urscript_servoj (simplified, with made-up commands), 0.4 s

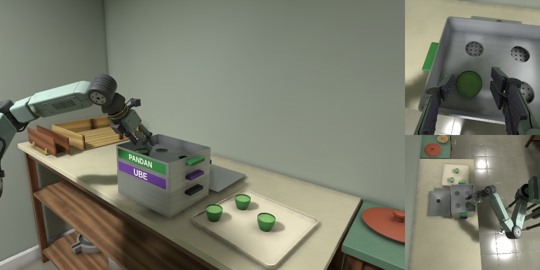R joints -78 96 65 130 104 93 -70, 690 122 201, 58 20 -79, 33 -95 1, 64. Torso joints 619. Base. Camera 265 -701 485, 63 73 -27, 76 -64 2
servoj([-1.3691, 1.6810, 1.1282, 2.2755, 1.8230, 1.6163, -1.2158])
rq_move(119)
set_torso([0.619])
set_base([0.000, 0.000, 0.0000])

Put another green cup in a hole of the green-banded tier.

servoj([-1.0954, 1.8329, 1.1706, 2.1032, 1.8121, 1.6975, -1.4197])
set_base([0.000, 0.000, -0.0002])
